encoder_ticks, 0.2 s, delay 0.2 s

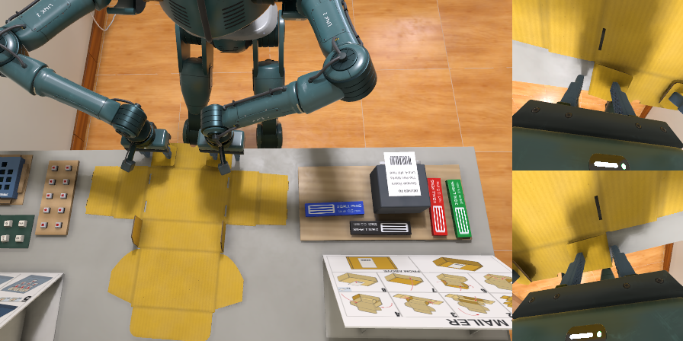R joints 97 41 -111 114 -92 72 -108, 397 -148 21, -1 1 -100, 1 -100 -1, 50. L joints 105 19 -117 107 98 -65 83, 395 45 32, 0 0 -100, 0 -100 0, 50. Torso joints 323. Base. Camera 749 196 985, -31 -7 -95, -8 100 -4
3150,2511,780,3349,1005,2866,824,50,3238,2266,712,3264,3159,1313,2991,50,323,0,0,2048

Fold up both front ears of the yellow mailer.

3144,2504,774,3342,1000,2865,826,51,3224,2250,696,3250,3147,1333,2996,50,324,0,0,2048
